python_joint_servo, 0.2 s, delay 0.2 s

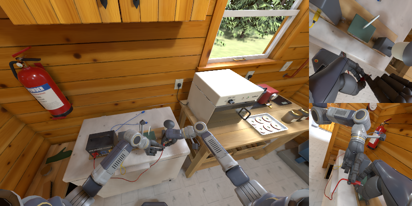R joints 52 34 -74 76 93 -71 -68, 438 -62 193, -13 43 -89, 25 89 39, 2, tips 15 35 124, 16 59 126, 7 45 63, -10 43 56, -22 42 51. L joints 34 21 -69 92 41 -75 115, 421 -48 185, -3 -92 -38, -23 -37 90, 6, tips 15 -37 124, 24 -59 126, 5 -57 125, -10 -40 59, -21 -39 54. Torso joints 810. Base. Head 0 42. Camera 117 -1 828, 74 0 -67, 0 -100 0
right.servo_j([0.913, 0.600, -1.297, 1.333, 1.631, -1.243, -1.185])
right.gripper.move(0.002)
right.move_thumb(0.015, 0.035, 0.124)
right.move_index(0.016, 0.059, 0.126)
right.move_middle(0.007, 0.045, 0.063)
right.move_ring(-0.010, 0.043, 0.056)
right.move_little(-0.022, 0.042, 0.051)
left.servo_j([0.600, 0.364, -1.199, 1.609, 0.708, -1.314, 2.014])
left.gripper.move(0.006)
left.move_thumb(0.015, -0.037, 0.124)
left.move_index(0.024, -0.059, 0.126)
left.move_middle(0.005, -0.057, 0.125)
left.move_ring(-0.010, -0.040, 0.059)
left.move_little(-0.021, -0.039, 0.054)
torso.move(0.810)
base.move(0.000, 0.000, 0.000)
head.move(-0.002, 0.733)

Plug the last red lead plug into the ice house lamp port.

right.servo_j([0.912, 0.600, -1.296, 1.333, 1.631, -1.243, -1.185])
right.gripper.move(0.011)
right.move_thumb(0.015, 0.027, 0.124)
right.move_index(0.015, 0.067, 0.126)
right.move_middle(0.007, 0.044, 0.064)
right.move_ring(-0.010, 0.042, 0.057)
right.move_little(-0.021, 0.041, 0.052)
left.gripper.move(0.000)
left.move_thumb(0.018, -0.064, 0.112)
left.move_index(0.021, -0.044, 0.120)
left.move_middle(0.005, -0.045, 0.119)
left.move_ring(-0.010, -0.041, 0.057)
left.move_little(-0.021, -0.041, 0.052)
head.move(0.000, 0.732)
